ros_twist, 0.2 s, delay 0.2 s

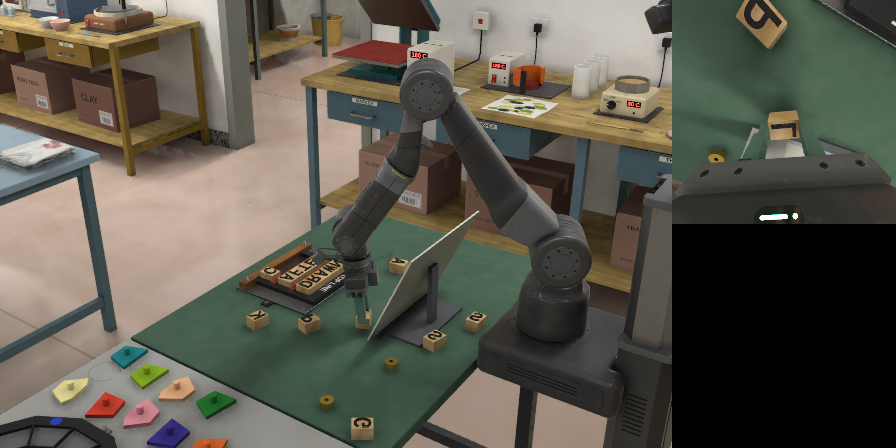R 454 137 47, -9 -5 -99, 46 -89 0, 41. Base. Camera -433 1418 1024, 54 -72 -43, -81 -59 -2

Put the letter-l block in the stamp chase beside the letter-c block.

twist: {linear: {x: 0.175, y: -0.038, z: 0.038}, angular: {x: 0.05, y: 0.04, z: 0.59}}
gripper: {position: 0.030}
cmd_vel: {linear: {x: 0.000, y: 0.000}, angular: {z: 0.00}}
